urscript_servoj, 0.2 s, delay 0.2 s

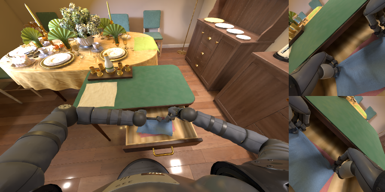R joints 17 56 -49 121 23 -64 52, 426 -227 719, -9 0 -100, 99 11 -9, 0, tips 17 42 123, 22 48 125, 7 47 126, -13 47 122, -27 49 109. L joints 63 16 -103 104 26 -78 94, 429 -34 714, -9 0 -100, -99 14 9, 0, tips 18 -51 123, 20 -65 125, 4 -54 126, -12 -53 122, -28 -56 109. Torso joints 643. Base. Head -6 50. Camera 127 -8 1350, 64 -7 -77, -11 -99 0
servoj([0.2957, 0.9693, -0.8537, 2.1100, 0.4057, -1.1227, 0.9150]) # right
rq_move(255) # right
set_thumb([0.017, 0.042, 0.123]) # right
set_index([0.022, 0.048, 0.125]) # right
set_middle([0.007, 0.047, 0.126]) # right
set_ring([-0.013, 0.047, 0.122]) # right
set_little([-0.027, 0.049, 0.109]) # right
servoj([1.0916, 0.2766, -1.7978, 1.8218, 0.4561, -1.3620, 1.6416]) # left
rq_move(255) # left
set_thumb([0.018, -0.051, 0.123]) # left
set_index([0.020, -0.065, 0.125]) # left
set_middle([0.004, -0.054, 0.126]) # left
set_ring([-0.012, -0.053, 0.122]) # left
set_little([-0.028, -0.056, 0.109]) # left
set_torso([0.643])
set_base([0.000, 0.000, 0.0000])
set_head([-0.1054, 0.8710])

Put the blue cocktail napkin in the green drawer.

servoj([0.2910, 0.9867, -0.8473, 2.1061, 0.4181, -1.1045, 0.9094]) # right
set_thumb([0.018, 0.065, 0.111]) # right
set_index([0.019, 0.032, 0.117]) # right
set_middle([0.005, 0.039, 0.121]) # right
set_little([-0.027, 0.050, 0.109]) # right
servoj([1.0880, 0.2574, -1.7936, 1.8048, 0.4581, -1.3656, 1.6398]) # left
set_thumb([0.019, -0.074, 0.111]) # left
set_index([0.020, -0.052, 0.121]) # left
set_middle([0.005, -0.043, 0.121]) # left
set_ring([-0.012, -0.054, 0.122]) # left
set_base([0.000, 0.000, 0.0003])
set_head([-0.1067, 0.8714])
